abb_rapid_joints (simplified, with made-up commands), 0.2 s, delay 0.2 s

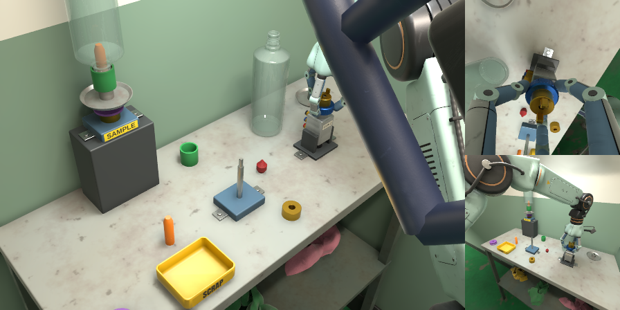R joints 45 31 71 8 71 156, 411 -403 118, 1 0 -100, -92 40 0, 43, tips 0 -30 146, 26 14 146, -26 14 146. Torso joints 183. Base. Camera 31 428 705, 46 -62 -64, -79 -61 3
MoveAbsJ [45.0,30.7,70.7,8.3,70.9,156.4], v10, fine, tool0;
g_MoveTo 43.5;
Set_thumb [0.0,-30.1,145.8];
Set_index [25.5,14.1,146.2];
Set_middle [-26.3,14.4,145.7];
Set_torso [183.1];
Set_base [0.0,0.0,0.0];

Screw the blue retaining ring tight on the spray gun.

MoveAbsJ [45.0,30.7,70.7,8.2,70.9,163.5], v10, fine, tool0;
g_MoveTo 50.3;
Set_thumb [0.0,-33.8,146.1];
Set_index [29.2,16.4,146.3];
Set_middle [-29.5,17.0,145.9];
Set_base [-0.1,-0.2,0.0];
